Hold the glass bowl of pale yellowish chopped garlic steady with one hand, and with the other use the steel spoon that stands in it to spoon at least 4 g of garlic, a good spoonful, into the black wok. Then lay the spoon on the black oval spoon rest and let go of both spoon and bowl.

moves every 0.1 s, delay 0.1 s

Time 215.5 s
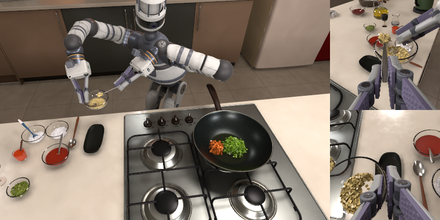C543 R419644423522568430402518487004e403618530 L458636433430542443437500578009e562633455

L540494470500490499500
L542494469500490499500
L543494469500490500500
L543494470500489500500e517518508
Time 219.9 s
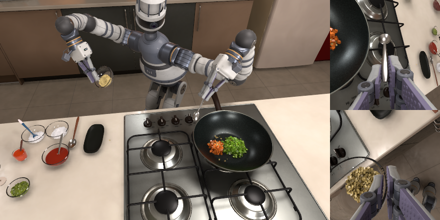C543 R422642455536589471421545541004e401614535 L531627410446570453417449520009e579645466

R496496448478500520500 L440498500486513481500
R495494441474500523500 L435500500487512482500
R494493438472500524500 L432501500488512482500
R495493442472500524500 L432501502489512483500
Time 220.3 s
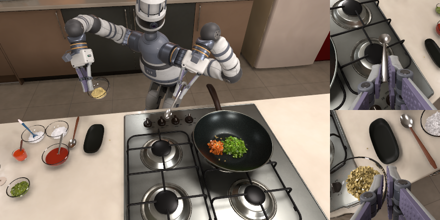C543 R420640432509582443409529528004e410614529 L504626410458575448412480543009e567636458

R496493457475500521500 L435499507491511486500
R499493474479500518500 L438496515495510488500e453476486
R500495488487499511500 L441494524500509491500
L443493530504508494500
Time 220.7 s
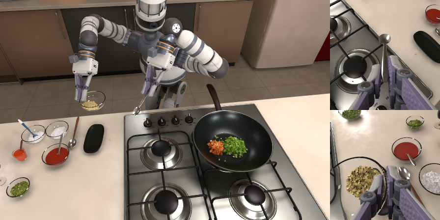C543 R419638419491563423403513522004e412611530 L478625416465578449417500556009e548625452

L446492533505507496500
L446491535506507496500
R500499500498500501500 L446491536506507496500
R500499500497500502500 L449492533506507496500
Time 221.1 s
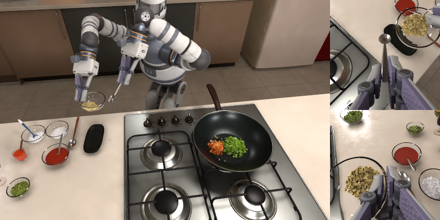C543 R419638419490561422403512522004e412611530 L456622430467585459423501564009e528615454

R500499501497500502500 L467495521504504498500
L488498508
R501500500500500500500
R501500499 L502500499
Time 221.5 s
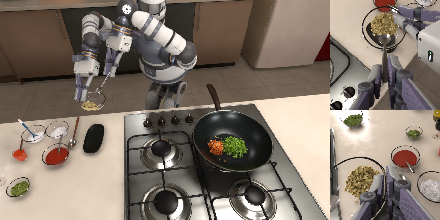C543 R419638419489559420403511521004e412610531 L447620436467587463426500567009e520612457

hold
hold
hold
hold
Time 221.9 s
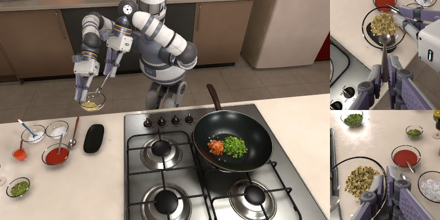C543 R419638419489560420403511521004e412610531 L447620436467587463426500567009e520612457

hold
hold
hold
L497505497505500495500
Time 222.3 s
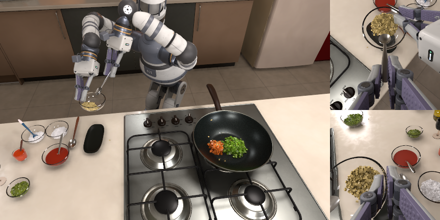C543 R419638419489560420403511521004e412610531 L447620436467587463426500567009e520612457

L494510494510500491500
R499500500 L493513493509500491500
L495512494506500494500e486499504
L497510496503500497500
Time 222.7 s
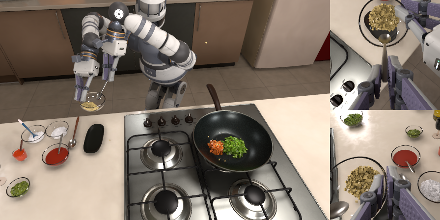C543 R419638419489560420403511521004e412610531 L445625433477594474426500567009e511612458

L497508497
L498508497498500502500
L499508499495500505500
L500509500491500508500
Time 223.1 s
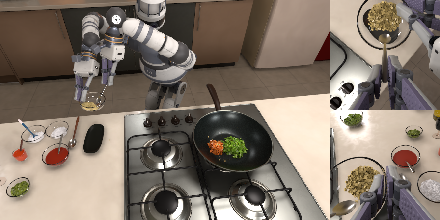C543 R419638419489560420403511521004e412610531 L444628432476593473426500567009e512613458

L500510500489500510500
L499511498489500511500
L497511496490500510500
L496510495491501509500
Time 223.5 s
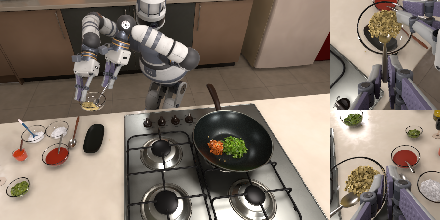C543 R419638419489560420403511521004e412610531 L444633431462582457425500567009e525618452

L495509495491501508500
L494508495492500508500
R500499500499500500500 L494508494492500508500
R500499500496500503500 L497508496491500508500
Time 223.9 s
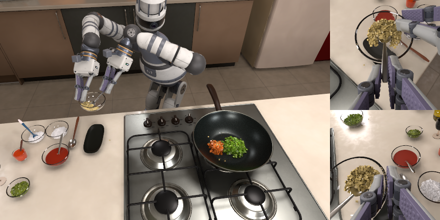C543 R419638419489559420403511521004e412610531 L441636429453571448426500567009e530622450

R500498500493500507500 L500508498490500509500
R501496501489500510500 L501508500488500511500
R501496502488500511500 L500509500487500512500
R501498502489500510500e511487508 L500509501488501511500
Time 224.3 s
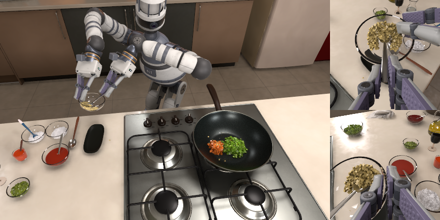C543 R419637419482545413402501520004e415604535 L441640429444553437425500567009e537627449

R500499501492500507500 L500506501489501510500
R500500500498500502500 L501504502491500508500
R500500500504500497500e493505497 L503501503492500507500
R500501499509500491500 L504499504494500506500
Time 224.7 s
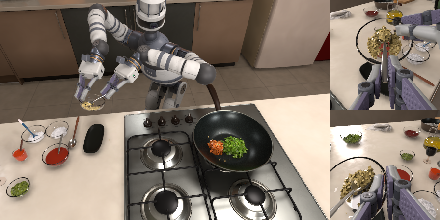C543 R419636419480541411402498520004e415603536 L442642430437536431426500567009e541632448

R499503499514500487500 L504495504496500504500
R499504499518500483500 L505482505502500497500
R500505500519500482500 L506470506508500492500
R501504500513499487500 L504476506508500493500
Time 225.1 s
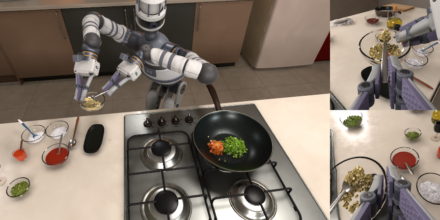C543 R419638419492565424404514522004e412613529 L444635431438539432426500567009e542628449

L502490503
hold
hold
hold
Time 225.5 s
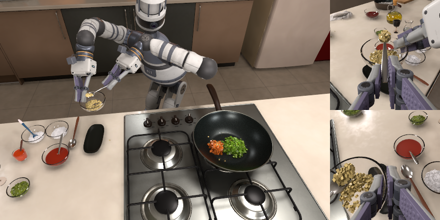C543 R419639419496568427404518522004e413615526 L444632432439542433426500567009e541626450

hold
hold
hold
hold
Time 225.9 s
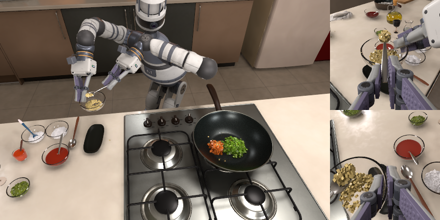C543 R419639419496568427404518522004e413615526 L444633432439542433426500567009e541626450

hold
hold
hold
hold
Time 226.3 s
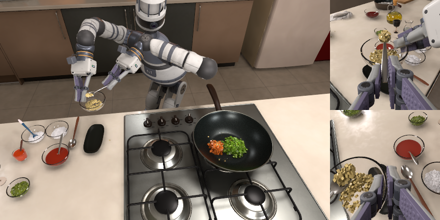C543 R419639419496568427404518522004e413615526 L444633432439542433426500567009e541626450

hold
hold
hold
hold
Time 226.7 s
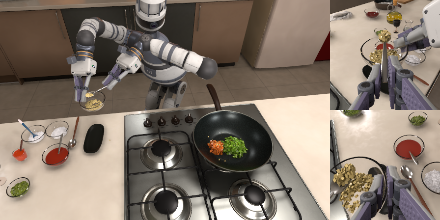C543 R419638419495568427404518522004e413615526 L444633432439542433426500567009e541626450

hold
hold
hold
hold
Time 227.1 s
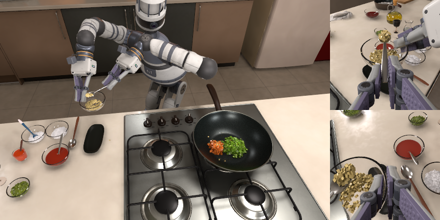C543 R419639419495568427404518522004e413615526 L444633432439542433426500567009e541626450

hold
hold
hold
hold
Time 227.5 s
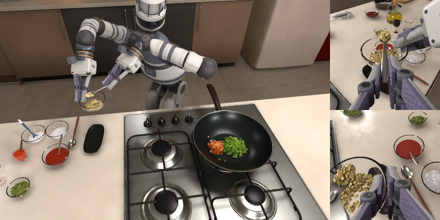C543 R419639419496568427404518522004e413615526 L444633432439542433426500567009e541626450

hold
hold
hold
hold
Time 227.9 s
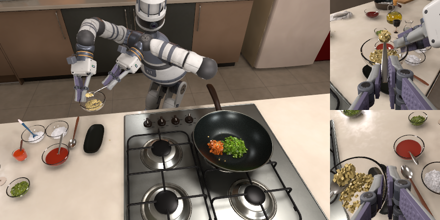C543 R419639419496568427404518522004e413615526 L444633432439542433426500567009e541626450

hold
hold
hold
hold
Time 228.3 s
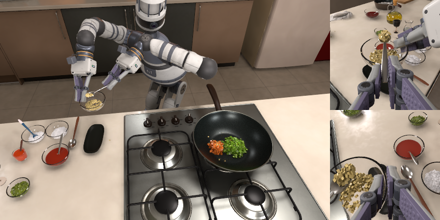C543 R419639419496568427404518522004e413615526 L444633432439542433426500567009e541626450

hold
hold
hold
hold
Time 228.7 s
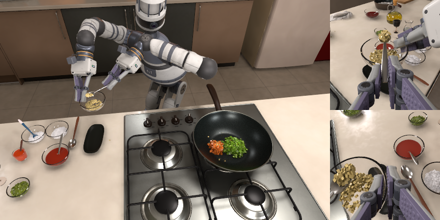C543 R419639419496568427404518522004e413615526 L444633432439542433426500567009e541626450

hold
hold
hold
hold
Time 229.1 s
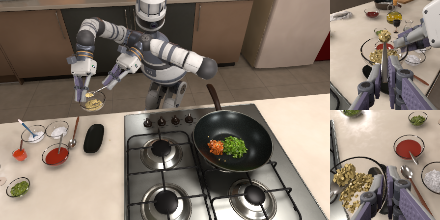C543 R419639419496568427404518522004e413615526 L444633432439542433426500567009e541626450

hold
hold
L512496494501499499500
L525493488502498499500
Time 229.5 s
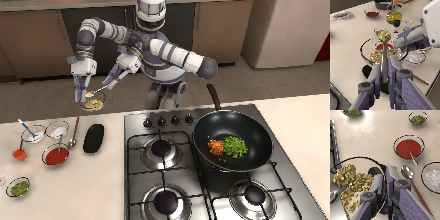C543 R419639419496568427404518522004e413615526 L445633432439543433426500567009e541626450

L537491483502497499500
L543492480501495499500
L547493478500494499500
L549493477500493500500
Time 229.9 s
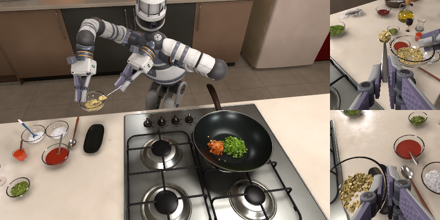C543 R419639419496568427404518522004e413615526 L463629424444545430422500563009e556630453

L550493476500493500500
L550494477500493500500
L550496481500493499500
L550498485500493499500
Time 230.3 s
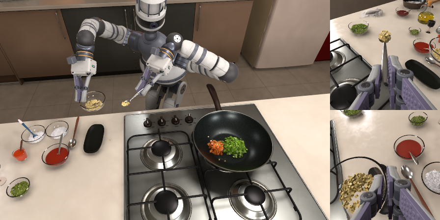C543 R419639419496568427404518522004e413615526 L481627415449545426417499556009e566636457

L552501490500493500500
L552504495500493500500
L552505498500494500500
L551505499500494499500
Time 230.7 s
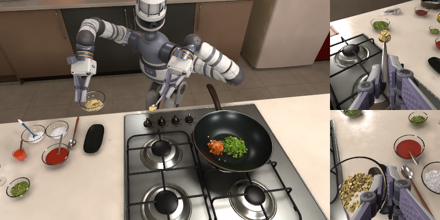C543 R419639419496568427404518522004e413615526 L503627412456544422413500548009e577644464

L551506500501494499500
Re500500501 L551506499501494499500e517521521
L551507498501494499500
L548509497502495499500
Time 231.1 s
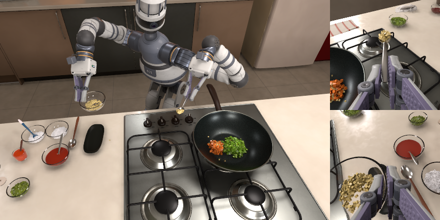C543 R419639419496568427404518522004e413615526 L527630412464545419409500541009e587656475

L544512494503496499500
L540516492505498499500
L534515492507498501500
L527513493509497506500
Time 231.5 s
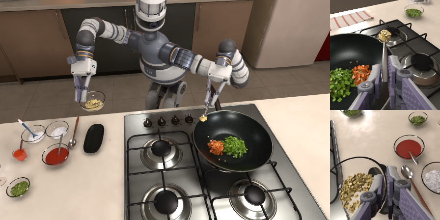C543 R419638419496568427404518522004e413615526 L544636409466551421407497538009e590662481

L517508495513494513500
L509504497517492520500
L504501498519491524500e499490495
L502500498520491526500e500490497
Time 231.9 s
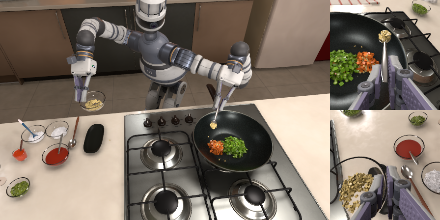C543 R419639419496568427404518522004e413615526 L549638407459558430409466525009e590661480

L502499497520490527500
L503498497520490527500
L505499496520490527500
L506499496520490527500
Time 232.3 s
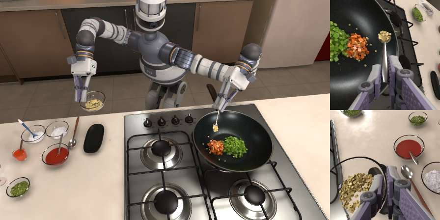C543 R419639419496568427404518522004e413615526 L550638406445559441429430497009e589659479

L506500495520490527500
L507501494520490527500
L508502494520490527500
R500500502501500499500 L508501494519491525500
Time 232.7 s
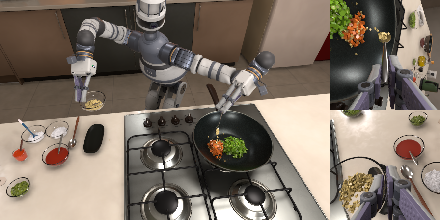C543 R419639419496568427404518522004e413615526 L552638404432551448459414469009e589659478

R501501511505501495500 L505501496514493516500
R501502523510501491500 L502500497509496508500
R502503539517500485500 L499499498506497503500
R503505550522499480500 L497498499504499500500
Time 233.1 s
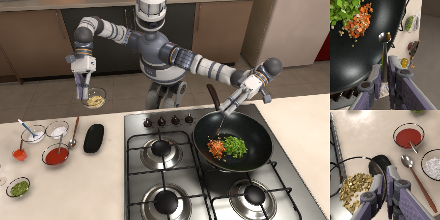C543 R420639428504577436407526526004e410614529 L554638402426546451481416450009e589659478

R504506559526499476500 L490491503496506491500
R505506563528500475500 L482484507487513481500
R505504556525500478500 L476480509482518476500
R504503544520499483500 L476479508482519476500
